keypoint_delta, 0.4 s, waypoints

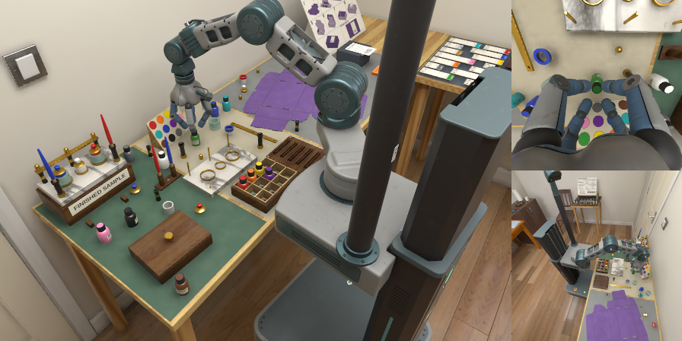R -236 749 1080, 0 100 -1, -99 0 -12, 31, tips 0 -25 157, 25 0 157, 0 25 157, -25 0 157. Base. Camera 1595, -2 67 74, 100 3 0

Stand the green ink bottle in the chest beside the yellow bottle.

R501516499504499501495499500t500500500i500500500m500500500r500500500 B500500500
